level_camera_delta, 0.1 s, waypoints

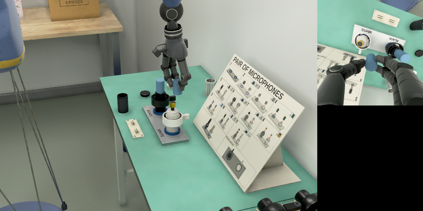R 66 594 1251, 10 99 5, -50 1 87, 23, tips 0 -23 176, 15 23 178, -15 23 178. Base. Camera 1576, 0 48 88, 100 0 0

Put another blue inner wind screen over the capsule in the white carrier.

R485490455499501502485t500504499i500497499m500497499 B500500500
